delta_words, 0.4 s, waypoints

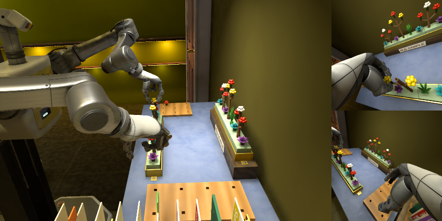R -73 356 531, -6 94 33, 91 -8 40, 69, tips 12 9 134, 26 93 136, 7 93 135, -11 43 71. L -73 398 972, 0 100 1, -87 0 -50, 19, tips 16 -32 134, 26 -66 135, 7 -68 135, -11 -44 65. Base. Camera 586, -2 42 91, 100 5 0

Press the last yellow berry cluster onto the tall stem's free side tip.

R right 0 open 1t500500500i500500500m500500500r500501499 L down 1 tipaway 0 open 4t500502500i500497500m500499500r500500501 B499500500
